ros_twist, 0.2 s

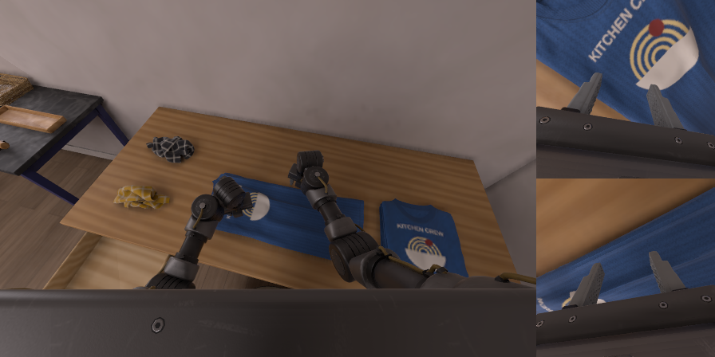R 579 -136 889, 16 0 -99, -46 -88 -8, 64. L 467 110 888, 18 -2 -98, 24 -97 7, 64. Base. Head 0 56. Camera 121 0 1629, 56 0 -83, 0 -100 0

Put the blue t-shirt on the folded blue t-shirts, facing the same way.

right_twist: {linear: {x: 0.011, y: 0.054, z: -0.029}, angular: {x: -0.08, y: 0.00, z: 0.30}}
right_gripper: {position: 0.064}
left_twist: {linear: {x: -0.078, y: -0.173, z: -0.030}, angular: {x: 0.06, y: -0.01, z: -0.57}}
left_gripper: {position: 0.064}
cmd_vel: {linear: {x: 0.000, y: 0.000}, angular: {z: 0.00}}
head: {pan: 0.00, tilt: 0.00}
